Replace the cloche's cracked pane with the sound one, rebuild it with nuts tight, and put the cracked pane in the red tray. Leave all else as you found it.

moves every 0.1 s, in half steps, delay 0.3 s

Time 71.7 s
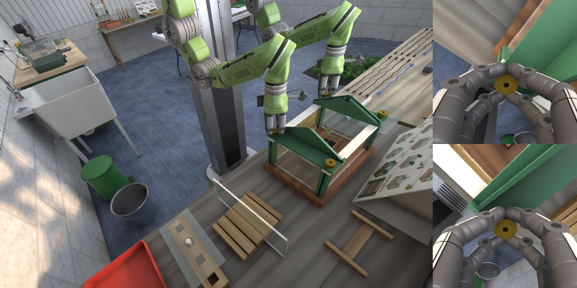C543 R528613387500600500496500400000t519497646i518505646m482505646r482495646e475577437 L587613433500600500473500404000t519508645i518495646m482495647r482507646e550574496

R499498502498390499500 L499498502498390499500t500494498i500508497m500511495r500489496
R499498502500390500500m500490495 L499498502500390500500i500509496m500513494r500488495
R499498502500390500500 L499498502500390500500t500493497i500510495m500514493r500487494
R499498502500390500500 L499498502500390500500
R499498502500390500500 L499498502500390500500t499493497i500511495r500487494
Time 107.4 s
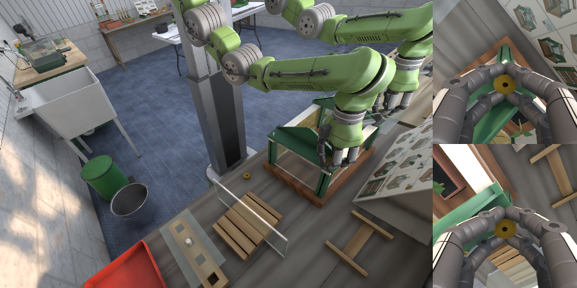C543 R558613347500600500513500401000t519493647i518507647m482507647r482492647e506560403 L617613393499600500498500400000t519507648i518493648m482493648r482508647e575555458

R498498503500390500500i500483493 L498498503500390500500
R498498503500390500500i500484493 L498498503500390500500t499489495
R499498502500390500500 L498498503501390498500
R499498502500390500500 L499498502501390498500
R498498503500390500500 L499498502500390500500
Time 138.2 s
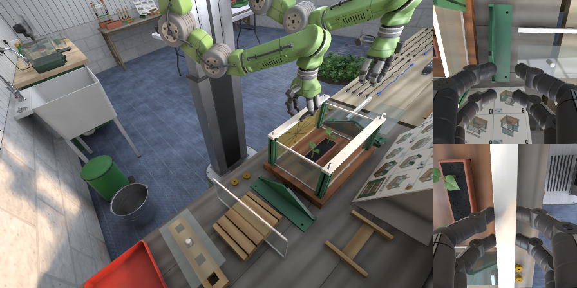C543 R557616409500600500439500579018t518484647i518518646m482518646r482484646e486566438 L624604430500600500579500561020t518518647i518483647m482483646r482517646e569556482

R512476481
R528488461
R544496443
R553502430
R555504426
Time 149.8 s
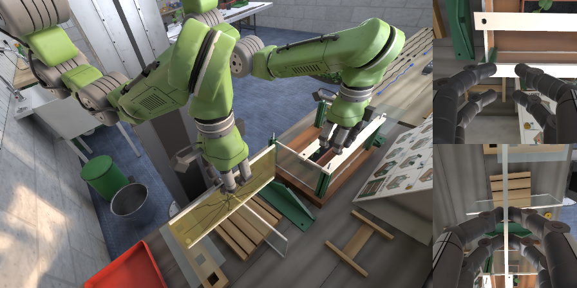C543 R489585316501600500439500580000t518495646i518508646m482508646r482494646e427548356 L562604353500600500580500560020t518518647i518483647m482483646r482517646e508556407

hold
hold
hold
hold
hold
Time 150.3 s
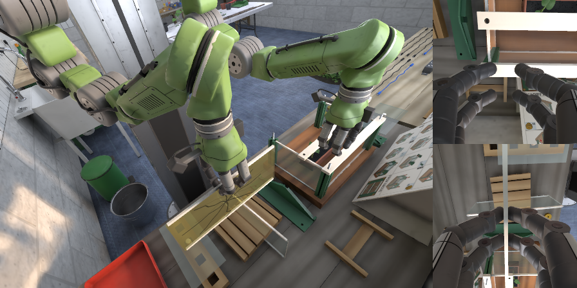C543 R489584317500600500439500580000t518495646i518508646m482508646r482494646e427548356 L562604354500600500580500560020t518518647i518483647m482483646r482517646e508556406

Rt500526484r500534475
hold
hold
R492500497500504500500
R483506492502510501500
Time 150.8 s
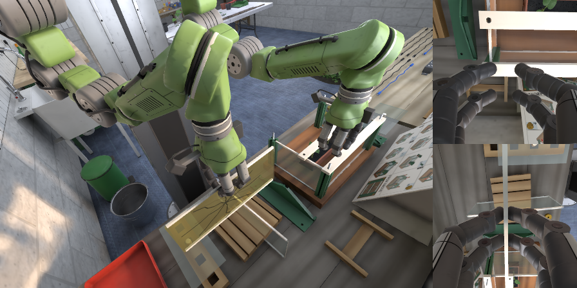C543 R489585316500600500440500580000t518495646i518508646m482508646r482494645e427548356 L562604353500600500580500560020t518518647i518483647m482483646r482517646e507556406

R468516483505520504500e490500493
R455524473509530504500e486502492
R440532464511540506500e481506488
R430538459511546506500e479508489
R426540456512548504500e477506487
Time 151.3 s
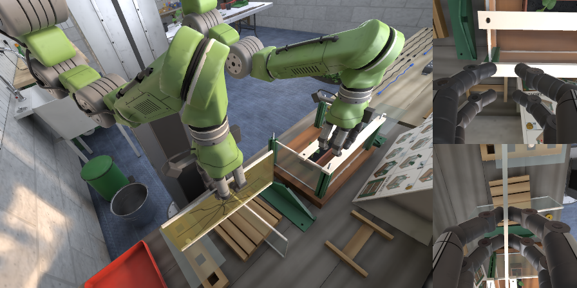C543 R485587314499600502448497585000t518495646i518508646m482508646r482494645e425548355 L562604353500600500580500560020t518518647i518483647m482483646r482517646e507556406

R426540456512550504500e478502486 Le501500498
R424540454515550504500
R424540454513550503500
R426540456513550500500
R426540456513550500500
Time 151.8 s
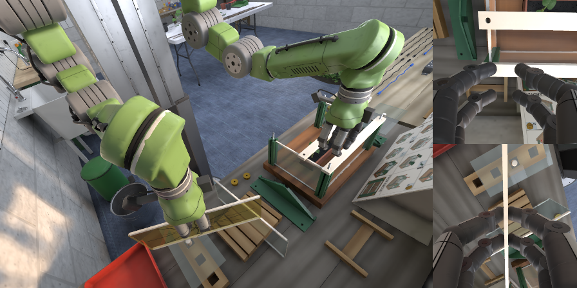C543 R467597303498599515488485598000t518495646i518508646m482508646r482494645e419550352 L562604353500600500580500560020t518518647i518483647m482483646r482517646e507556406

R426540456514550498500
R424540454512550497500
R424540457511550496500
R424540457510550493500
R426538458510548493500
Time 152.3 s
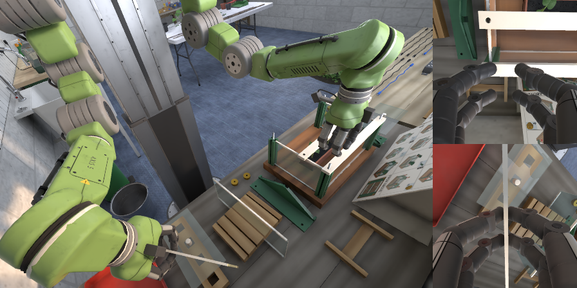C543 R448608291509596527531472591000t518495646i518508646m482508646r482494645e413556345 L562604353500600500580500560020t518518647i518483647m482483646r482517646e507556406

R429536461510546493500
R440532467508540493500
R449526474505532494500
R463516482502522497500
R477510490501514498500
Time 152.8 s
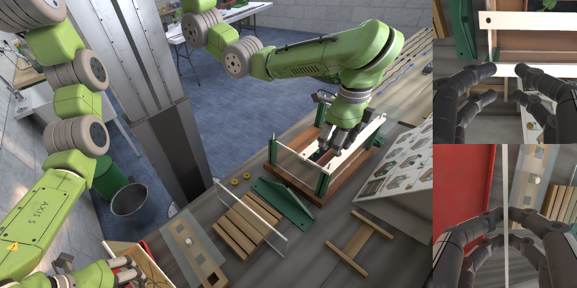C543 R430619280527592529564460566000t518495646i518508646m482508646r482494645e406562338 L561604353500600500580500560020t518518647i518483647m482483646r482517646e507556406

R490504497500508500500
hold
hold
hold
hold
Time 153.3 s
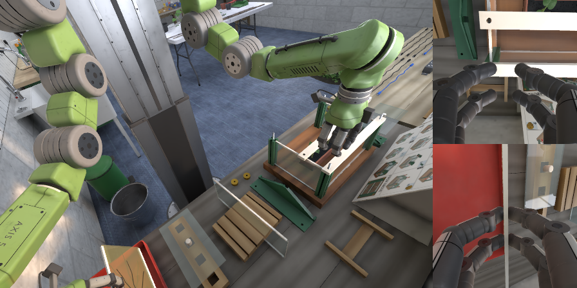C543 R423623276534590527572457554000t518495646i518508646m482508646r482494645e404563336 L561604353500600500580500560020t518518647i518483647m482483646r482517646e507556406

R498506499498498499500 L488502499
R498518496497498500500 L473506492
R498532496497498500500 L449514484500498500500
R500542500497498500500 L425522476
R504546505 L405528470500496500500
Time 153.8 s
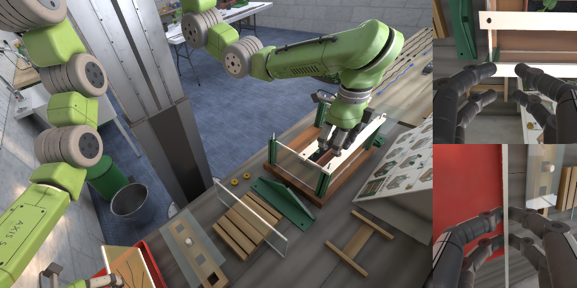C543 R423624275534590526572457555000t518495646i518508646m482508646r482494645e404563336 L560605352500600500580500560020t518518647i518483647m482483646r482517646e506556407

R505540506 L394530464
R505528506 L388532462499496502500
R502518504t500520489i500470482m500471482r500527482 L386534461499496502500
R502508501t500507497i500489495m500489495r500510495 L388534462499496502500
R499506502499500502500t500499500i500501500m500501500r500499500 L390534463499496502500e474514495
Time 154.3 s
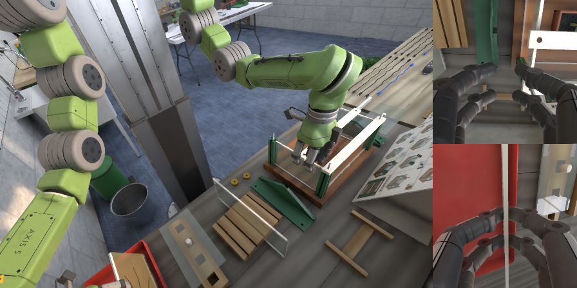C543 R424635275533591526571458556000t518495646i518508646m482508646r482494645e404566336 L538611344501600500578499562020t518518647i518483647m482483646r482517646e496559409

R496508499498500503500t500499500i500501500 L394532464499496502500e476514492
R492508497t500501500i500499500e500492497 L402530467499496502500e488510493
R489510494496500502500t500501499i500500499r500501499 L416524471
R489512494495500504500t500499499i500502500m500502500r500499499 L434518477499498502500
R489516494t500491499i500508500m500509500r500492500 L457514487
